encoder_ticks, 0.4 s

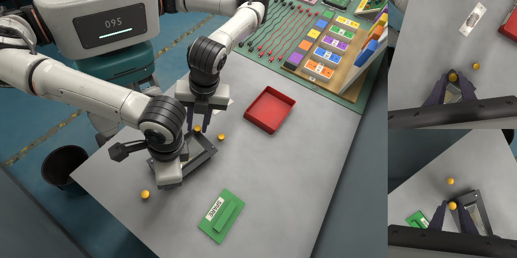R joints 114 3 -119 51 -55 86 151, 579 -60 72, 0 0 -100, -93 37 0, 32. L joints 104 24 -90 87 -78 96 -152, 482 90 73, 0 0 -100, 58 81 0, 32. Torso joints 202. Base. Camera 763 -142 613, -43 34 -84, 53 85 7
3341,2083,695,2624,1427,3024,3771,32,3229,2320,1021,3039,1165,3142,322,32,202,0,0,2048

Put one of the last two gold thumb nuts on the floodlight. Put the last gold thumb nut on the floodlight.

3334,2086,719,2618,1405,3039,3582,32,3253,2318,995,3036,1188,3128,511,32,201,0,0,2048
